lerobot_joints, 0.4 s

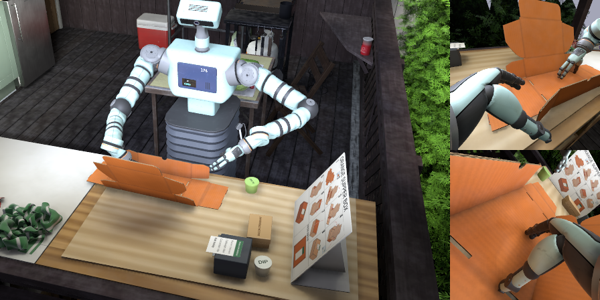R joints 61 20 -30 49 108 -97 -43, 568 -78 21, 1 2 -100, -7 100 2, 81, tips 13 -11 102, 18 89 104, 4 90 104. L joints 24 74 -31 115 104 -34 45, 443 209 111, -9 -76 -65, -99 12 0, 81, tips 12 11 103, 17 -89 104, 3 -89 105. Torso joints 304. Base. Camera 1994 647 1263, -80 -21 -56, -28 96 4
{"right_j1.pos": 61.2, "right_j2.pos": 20.1, "right_j3.pos": -29.8, "right_j4.pos": 48.7, "right_j5.pos": 108.4, "right_j6.pos": -97.1, "right_j7.pos": -42.7, "right_grip.pos": 100, "right_thumb_x.pos": 12.7, "right_thumb_y.pos": -11.3, "right_thumb_z.pos": 102.4, "right_index_x.pos": 17.8, "right_index_y.pos": 89.1, "right_index_z.pos": 104.2, "right_middle_x.pos": 4.4, "right_middle_y.pos": 89.9, "right_middle_z.pos": 104.1, "left_j1.pos": 23.7, "left_j2.pos": 74.4, "left_j3.pos": -30.8, "left_j4.pos": 115.0, "left_j5.pos": 104.4, "left_j6.pos": -34.4, "left_j7.pos": 44.7, "left_grip.pos": 100, "left_thumb_x.pos": 12.4, "left_thumb_y.pos": 10.6, "left_thumb_z.pos": 103.1, "left_index_x.pos": 17.5, "left_index_y.pos": -88.9, "left_index_z.pos": 104.3, "left_middle_x.pos": 3.3, "left_middle_y.pos": -89.5, "left_middle_z.pos": 105.1, "t1.pos": 303.7, "forward.pos": 0.0, "left.pos": 0.0, "turn_left.pos": 0.0}

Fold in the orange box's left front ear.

{"right_j1.pos": 61.6, "right_j2.pos": 19.3, "right_j3.pos": -30.4, "right_j4.pos": 46.5, "right_j5.pos": 107.0, "right_j6.pos": -96.5, "right_j7.pos": -43.5, "right_grip.pos": 100, "right_thumb_x.pos": 12.1, "right_thumb_y.pos": -9.1, "right_thumb_z.pos": 103.0, "right_index_x.pos": 17.8, "right_index_y.pos": 89.0, "right_index_z.pos": 104.3, "right_middle_x.pos": 0.4, "right_middle_y.pos": 89.0, "right_middle_z.pos": 107.1, "left_j1.pos": 22.5, "left_j2.pos": 73.9, "left_j3.pos": -30.3, "left_j4.pos": 114.7, "left_j5.pos": 104.9, "left_j6.pos": -33.3, "left_j7.pos": 43.4, "left_grip.pos": 85, "left_thumb_x.pos": 12.4, "left_thumb_y.pos": -2.4, "left_thumb_z.pos": 104.1, "left_index_x.pos": 17.5, "left_index_y.pos": -78.9, "left_index_z.pos": 105.3, "left_middle_x.pos": 3.3, "left_middle_y.pos": -81.5, "left_middle_z.pos": 105.1, "t1.pos": 303.1, "forward.pos": 0.0, "left.pos": 0.0, "turn_left.pos": 0.0}
